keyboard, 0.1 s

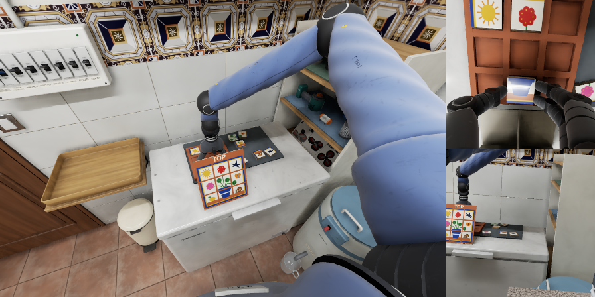R -53 707 583, 0 100 0, 94 0 33, 51, tips 0 -37 176, 15 36 178, -15 36 178. Base. Camera 764, 0 72 70, 100 0 0

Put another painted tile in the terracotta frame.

> d1 f2 x14
